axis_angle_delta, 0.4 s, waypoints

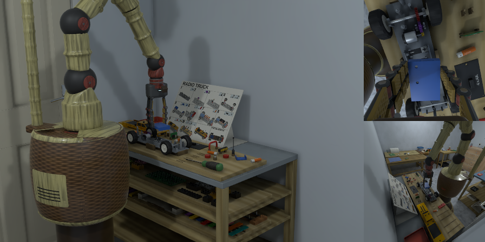R 427 -112 137, 0 -1 -100, 86 -51 0, 57. Camera -1469 -1260 697, 85 46 -25, 47 -88 -1

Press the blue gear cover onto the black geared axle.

position: 2.2 9.3 -0.9; rotation: 0.07 0.00 1.00 10.8; gripper: 4.8
